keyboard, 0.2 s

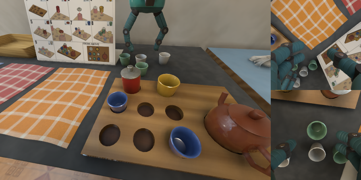R 29 114 319, -1 100 -1, -100 -1 -4, 68, tips 0 -43 146, 12 42 146, -12 42 146. L -231 -45 274, 0 100 2, -61 -1 79, 38, tips 0 28 146, 12 -27 147, -12 -27 147. Base. Head 9 46. Camera 1035, 0 72 70, 100 0 0

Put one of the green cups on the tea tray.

R> f13
